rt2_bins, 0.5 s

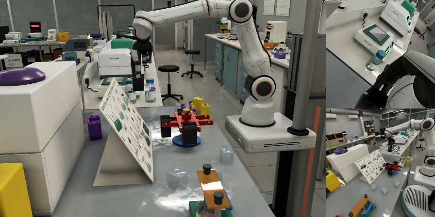R 622 -187 1077, 3 0 -100, 7 -100 0, 35, tips 22 37 177, 34 93 178, 9 93 178, -14 60 79, -31 59 72. Base. Camera 652 1279 1374, -10 -94 -31, -99 11 -2

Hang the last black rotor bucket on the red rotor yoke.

0 71 174 143 127 128 57 218 128 128 128 128 128 128 128 128 128 128 128 128 128 128 128 128 128 128
